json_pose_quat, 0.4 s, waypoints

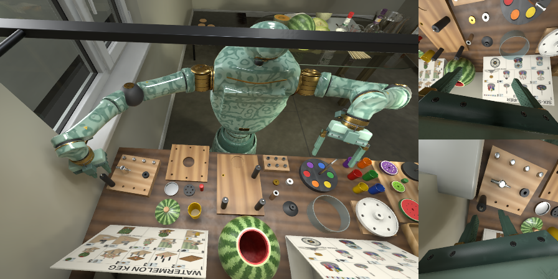R 519 -615 179, 0 2 -100, -44 90 1, 44. L 473 248 309, 48 -16 -86, 34 94 1, 110. Base. Camera 810 -176 877, -56 -2 -83, -5 100 1
{"right": {"position": [0.519, -0.615, 0.179], "rotation": [0.001, -0.225, 0.974, 0.008], "gripper": 0.044}, "left": {"position": [0.473, 0.248, 0.309], "rotation": [0.258, 0.169, 0.950, -0.040], "gripper": 0.110}, "base": [0.000, 0.000, 0.000]}

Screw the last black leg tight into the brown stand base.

{"right": {"position": [0.522, -0.633, 0.177], "rotation": [0.001, -0.223, 0.975, 0.001]}, "left": {"rotation": [0.256, 0.169, 0.951, -0.040]}, "base": [0.000, 0.001, 0.000]}
